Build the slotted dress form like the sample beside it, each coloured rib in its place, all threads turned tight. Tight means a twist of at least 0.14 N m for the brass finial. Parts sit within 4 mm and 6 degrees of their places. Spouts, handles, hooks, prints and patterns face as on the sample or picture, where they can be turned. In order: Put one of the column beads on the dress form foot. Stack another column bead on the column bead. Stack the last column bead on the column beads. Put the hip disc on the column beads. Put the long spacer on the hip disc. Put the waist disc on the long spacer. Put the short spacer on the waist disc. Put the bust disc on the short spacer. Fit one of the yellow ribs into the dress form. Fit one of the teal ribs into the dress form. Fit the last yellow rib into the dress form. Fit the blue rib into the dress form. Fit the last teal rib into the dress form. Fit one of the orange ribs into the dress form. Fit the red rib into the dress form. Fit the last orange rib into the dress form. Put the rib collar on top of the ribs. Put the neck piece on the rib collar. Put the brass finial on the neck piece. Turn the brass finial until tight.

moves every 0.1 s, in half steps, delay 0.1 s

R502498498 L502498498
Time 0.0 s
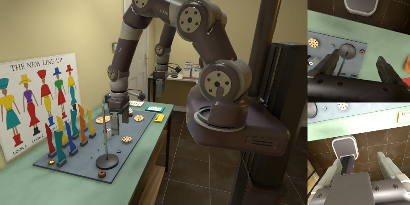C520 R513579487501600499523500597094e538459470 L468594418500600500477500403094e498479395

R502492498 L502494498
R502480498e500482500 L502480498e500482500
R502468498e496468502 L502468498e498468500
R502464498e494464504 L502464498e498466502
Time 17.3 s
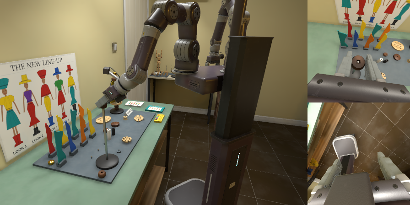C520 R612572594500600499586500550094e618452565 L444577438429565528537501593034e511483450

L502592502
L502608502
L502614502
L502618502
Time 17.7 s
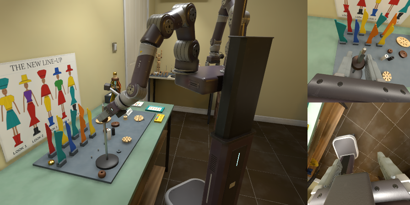C520 R612572593500600499586501550094e618452565 L443595438429564528538501593034e507498446

L502618502
L502616502
L504614502
L504608502
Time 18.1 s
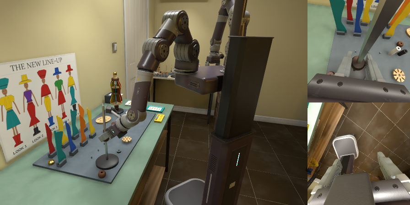C520 R612572593500600499586501550094e618452565 L443621438429564528538501593034e503520442

L504596502
L504570502
L504548502
L502530502
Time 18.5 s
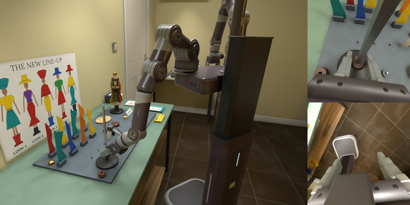C520 R612572593500600499587500550094e618452565 L443641438429564528537501593034e503540441

L502520502500500498517
hold
L502502502
hold
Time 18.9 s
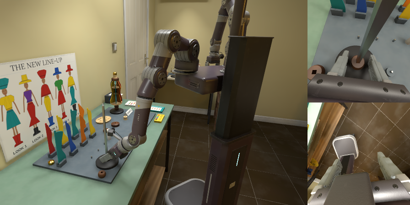C520 R612572593500600499586500550094e618452565 L443646438429565528537501593051e503545441

hold
hold
L504486498
L506474496500504500500
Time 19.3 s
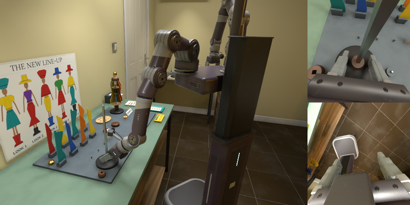C520 R612572593500600499586500550094e618452565 L443646438429565528537501593051e503545441

L516472489498510500500
L525478479498518498500
L525484467498526494500
L519488459498530492500
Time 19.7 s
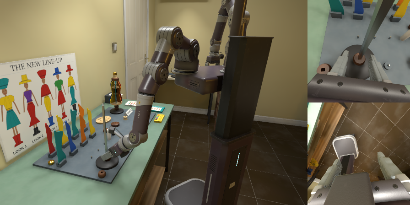C520 R612572594500600499586500550094e618452565 L447641435433566534546502589051e504540438

L508490450498524496500
L494490444500516498500
L480486439504502502500
L470484441506492506500
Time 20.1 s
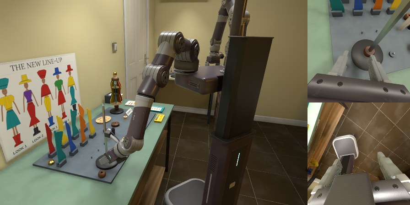C520 R612572593500600499587500550094e618452565 L447639424440568543559500581051e504541430

L475494459504494506500
L485506477502498504500
hold
L498500498
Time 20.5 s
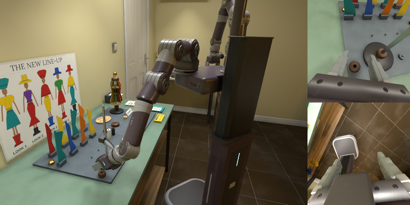C520 R612572593500600499586500550094e618452565 L443639416437564543556500583051e504548427

hold
hold
L502512502
L502526500
L502538498
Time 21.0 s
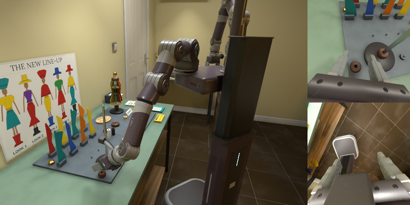C520 R612572593500600499586500550094e618452565 L443640415437564543556500583051e504550427

L502544496500500502500
L502538498
L502524500498500500460
L502510500498500500460
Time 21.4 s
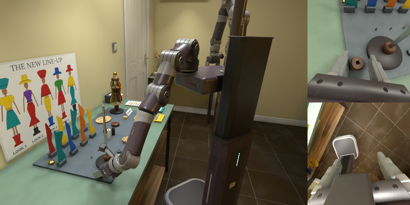C520 R612572593500600499586500550094e618452565 L443648415437564544556500583051e506562429

L502502502500500500460
L502500502500498500490
L502500502500500500490
L502500502500500500490
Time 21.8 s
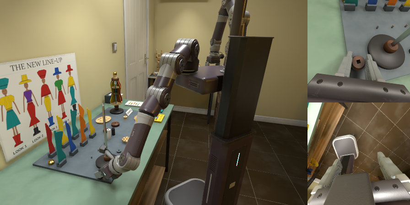C520 R612572593500600499586500550094e618452565 L443650415436564543556500583034e507563430

hold
hold
hold
hold
L502490502
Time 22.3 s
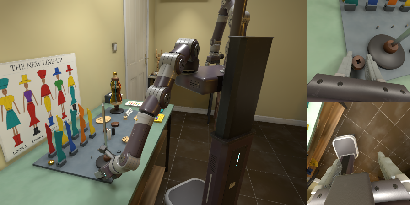C520 R612572593500600499586500550094e618452565 L443649415436564543556500583034e507563430

L502478502
L502456502
L506436510
L509412518500502500500
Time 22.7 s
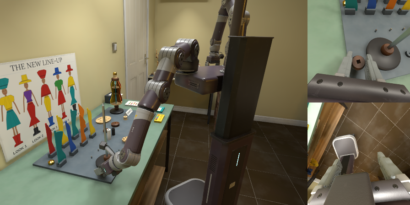C520 R612572593500600499586500550094e618452565 L443644415436564542556500583034e506557428

L513396526
L515388531502504500500
L515384531
L515380531502504500500
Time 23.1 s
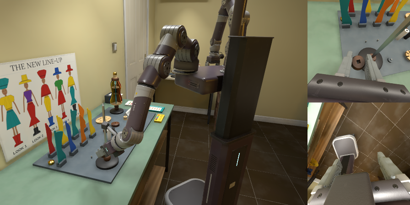C520 R612572593500600499586500550094e618452565 L446622420436564542556501583034e505532428

L515380533
L515382533502504500500
L515382533502506500500
L515382533
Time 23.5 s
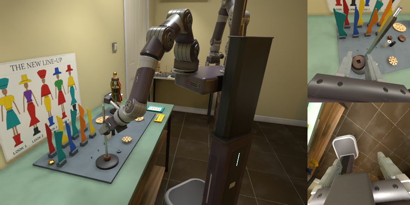C520 R612572593500600499587500550094e618452565 L449598426437564543557501582034e507507432

L513386530
L511402526
L509420522502504500500
L508442514
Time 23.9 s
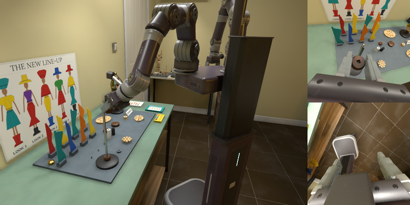C520 R612572594500600499586500550094e618452565 L452576432437564544558501581034e512487440

L504464508
L502482504
hold
hold
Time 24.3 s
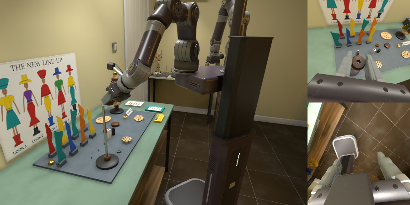C520 R612572593500600499586500550094e618452565 L452570434438564545559500581034e514481444

hold
L492498508
L482498513
L469498523
L461498527
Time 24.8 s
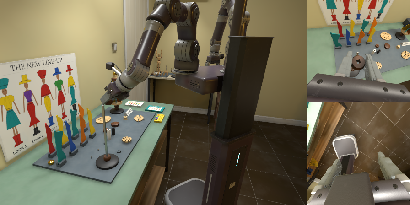C520 R612572593500600499587500550094e618452565 L451570435438564545559500581034e513481444

L469500521500500498500
L484506511
L496512506
L502514502
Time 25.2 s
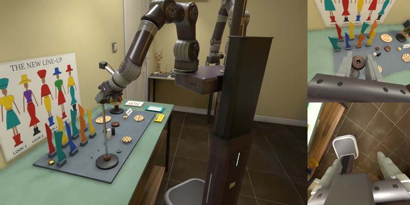C520 R612572594500600499586500550094e618452565 L444570439439565545559500580034e509481446

L502518500
L502522500
L502530502
L502542502
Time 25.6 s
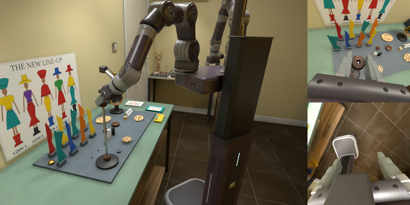C520 R612572593500600499586500550094e618452565 L444575439439565546559500580034e508484445

L500562500
L500584500
L502600500
L502608502
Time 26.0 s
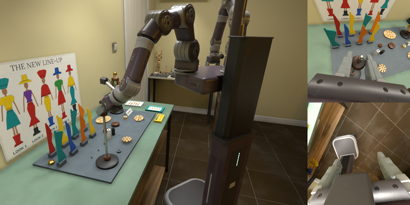C520 R612572594500600499586501550094e618452565 L444588439439565546560499580034e505494441

L502610502
L502612500
L502612500
L502610500
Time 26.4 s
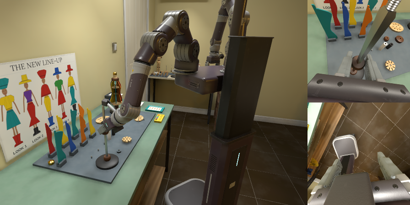C520 R612572593500600499587501550094e618452565 L444612439439564546560499580034e501514437

L502600500
L502586500
L502562502
L502542502
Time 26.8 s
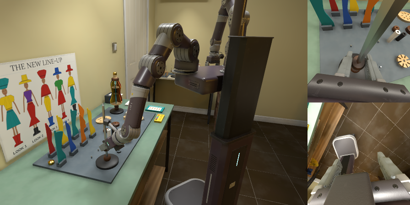C520 R612572593500600499586500550094e618452565 L443633439439564546560499580034e500535436

L502526500
L502518500498500500517
hold
hold
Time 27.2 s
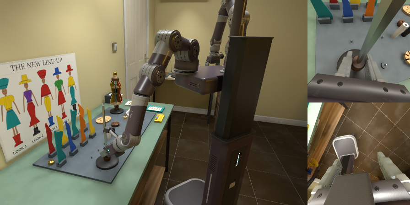C520 R612572593500600499586500550094e618452565 L444640439439565545559500580034e500542436

L502502502500500500500
hold
hold
L500498500
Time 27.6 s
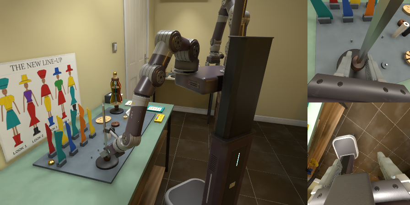C520 R612572593500600499586500550094e618452565 L444641439438565545559500581050e500543436

hold
hold
hold
hold
L502486500
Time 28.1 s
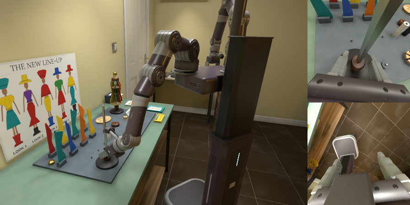C520 R612572593500600499586500550094e618452565 L444641439439565545559500581051e500542436

L506474498
L516466497
L526462495500498498500
L534464493498496492500
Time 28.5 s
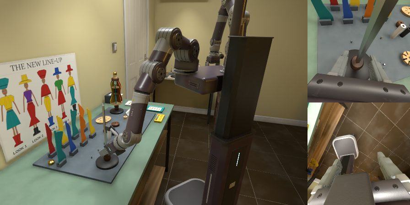C520 R612572593500600499586500550094e618452565 L445637438438565545559500581051e501538436

L538470493498494486500
L538474497497492482500
L538478501497492478500
L536482507495492478500
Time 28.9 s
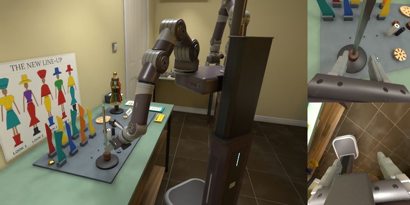C520 R612572593500600499586500550094e618452565 L453630437442571541555497583051e503526435

L531486515495494480500
L527490525493494480500
L523494535493492478500
L517498543491490478500
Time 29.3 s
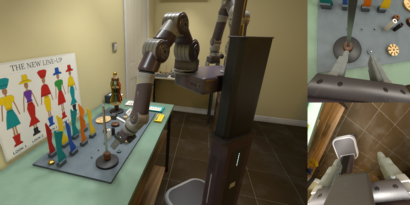C520 R612572593500600499586500550094e618452565 L459627440452580535549492587051e503517438

L508500548489490478500
L500500554487490476500
L494500562485488475500
L488502568483484477500
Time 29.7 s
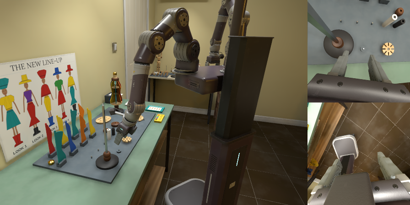C520 R612572593500600499586500550094e618452565 L461627450464590525541491591051e498510448

L481502571483480481500
L473500573482478487500
L469500573482474493500
L465498571484472499500
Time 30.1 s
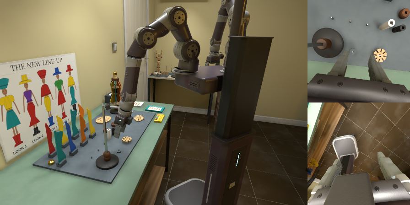C520 R612572594500600499586500550094e618452565 L456628465475596509527498596051e491507467

L466500567488468504500
L462500567488464510500
L460500567488460514500e522532569
Re502504492 L460500563489460518500e516534561
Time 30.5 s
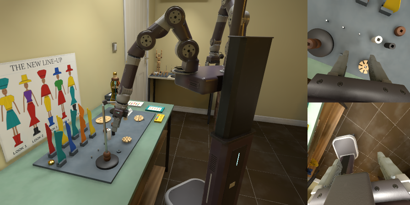C520 R612572594500600499586500550094e618452565 L448628480473596492503509600051e493511484

Re500502498 L460502555491462522500e510536552
Re500498504 L462502551493464526500e508538548
Re500500506 L464504547493466526500e502540548
Re500500506 L466506543493468528500e496540548
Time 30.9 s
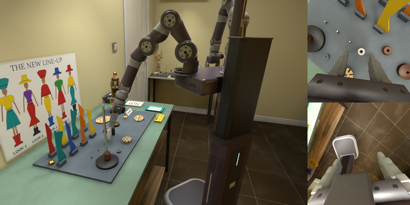C520 R612572594500600499586500550094e618452564 L439629492464590476473515595051e495518497

Re500500506 L469508539493470528500e490542548
L471510535493474528500
L473512533493476526500
L475516529495478524500
